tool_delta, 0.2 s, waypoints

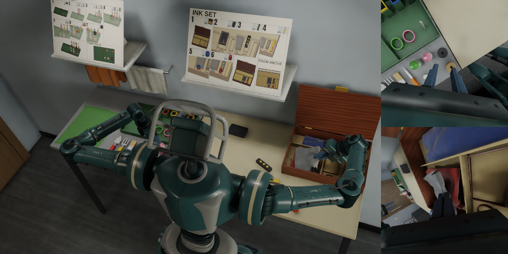R 360 1440 1010, -64 72 27, 66 70 -29, 3. L -354 1331 1114, 25 97 4, 37 -5 -93, 31. Base. Camera 1512, -11 75 65, 99 15 0

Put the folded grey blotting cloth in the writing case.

R500508501500500500497 L500500500 B500500500
